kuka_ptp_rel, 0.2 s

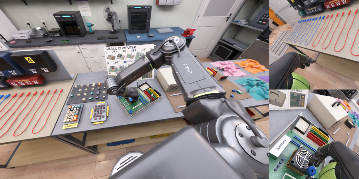R joints 101 25 -120 109 -97 99 -12, 415 -183 81, 0 1 -100, 8 -100 -1, 28, tips 15 26 125, 24 68 125, 6 68 126, -10 40 66, -21 39 60. L joints -11 66 40 129 54 -104 48, 349 470 219, 0 0 -100, -82 -57 1, 96, tips 15 12 123, 21 -106 124, 4 -106 125, -13 -107 122, -28 -104 102. Torso joints 466. Base. Head -28 48. Camera 92 -35 574, 59 -32 -74, -47 -88 0

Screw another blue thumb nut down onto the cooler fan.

R: PTP_REL {A1 0.40, A2 0.22, A3 -0.51, A4 1.56, A5 -2.29, A6 -0.62, A7 -2.81}
R: GRIP(27.9)
L: PTP_REL {A1 -0.01, A2 0.00, A3 -0.04, A4 -0.12, A5 -0.02, A6 0.09, A7 -0.06}
